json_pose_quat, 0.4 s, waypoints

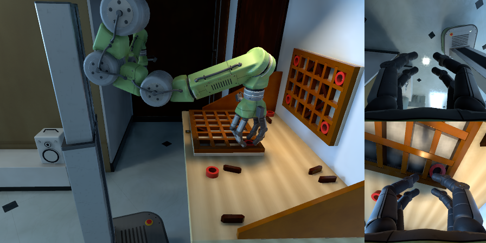R 432 -336 58, 0 1 -100, 100 5 0, 25, tips 18 -20 147, 18 21 147, -18 21 147, -18 -21 147. L 205 481 60, 1 0 -100, -18 -98 0, 30, tips 18 23 147, 18 -23 147, -18 -23 147, -18 23 147. Base. Camera 20 -927 445, 27 86 -43, 96 -29 1
{"right": {"position": [0.432, -0.336, 0.058], "rotation": [0.001, -0.691, -0.723, -0.005], "gripper": 0.025, "thumb": [0.018, -0.020, 0.147], "index": [0.018, 0.021, 0.147], "middle": [-0.018, 0.021, 0.147], "ring": [-0.018, -0.021, 0.147]}, "left": {"position": [0.205, 0.481, 0.060], "rotation": [0.001, -0.996, 0.092, -0.003], "gripper": 0.030, "thumb": [0.018, 0.023, 0.147], "index": [0.018, -0.023, 0.147], "middle": [-0.018, -0.023, 0.147], "ring": [-0.018, 0.023, 0.147]}, "base": [0.000, 0.000, 0.000]}

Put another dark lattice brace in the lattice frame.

{"right": {"position": [0.386, -0.375, 0.058], "rotation": [0.011, -0.499, -0.867, -0.010], "gripper": 0.020, "thumb": [0.018, -0.018, 0.147], "index": [0.018, 0.019, 0.147], "middle": [-0.018, 0.018, 0.147], "ring": [-0.018, -0.019, 0.147]}}
